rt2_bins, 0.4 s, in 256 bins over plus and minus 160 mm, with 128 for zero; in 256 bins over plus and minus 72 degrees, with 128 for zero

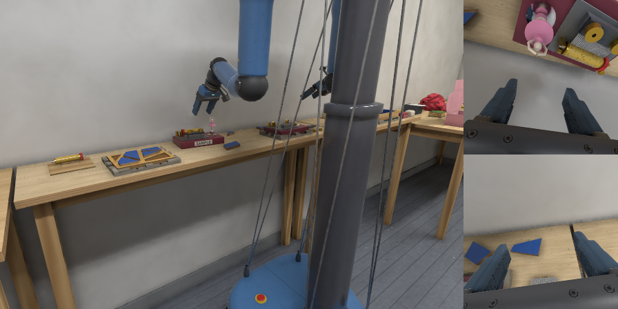R 414 -466 171, 82 5 -57, 6 -100 0, 94. L 513 149 133, 51 10 -85, -12 99 4, 68. Base. Camera -558 758 325, 77 -56 -31, -59 -81 0

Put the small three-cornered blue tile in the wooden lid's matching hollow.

0 128 128 128 128 128 128 0 124 83 118 172 152 81 72 128 128 128
